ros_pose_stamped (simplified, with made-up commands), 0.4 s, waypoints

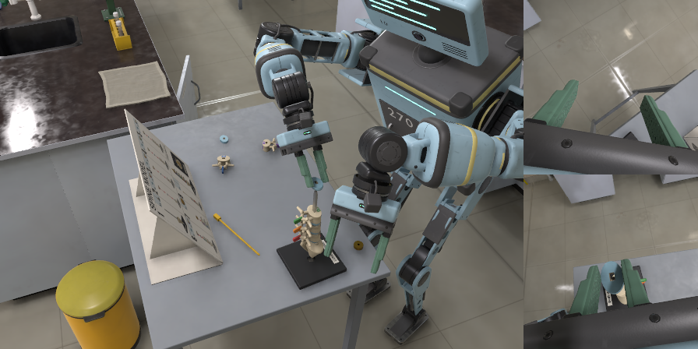R 561 75 296, 16 65 -74, 97 -24 0, 27. L 674 294 328, 45 22 -87, 45 -90 1, 78. Base. Camera 1137 655 1057, -44 -60 -67, -80 61 -2
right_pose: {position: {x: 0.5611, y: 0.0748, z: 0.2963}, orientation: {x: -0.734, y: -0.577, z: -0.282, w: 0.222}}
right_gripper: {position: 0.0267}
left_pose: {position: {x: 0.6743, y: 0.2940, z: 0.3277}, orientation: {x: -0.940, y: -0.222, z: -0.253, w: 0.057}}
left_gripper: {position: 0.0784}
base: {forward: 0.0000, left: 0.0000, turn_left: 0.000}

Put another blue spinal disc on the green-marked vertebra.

right_pose: {position: {x: 0.5614, y: 0.0749, z: 0.2872}, orientation: {x: -0.734, y: -0.576, z: -0.283, w: 0.222}}
right_gripper: {position: 0.0000}
left_pose: {position: {x: 0.6741, y: 0.2933, z: 0.3277}, orientation: {x: -0.940, y: -0.222, z: -0.253, w: 0.057}}
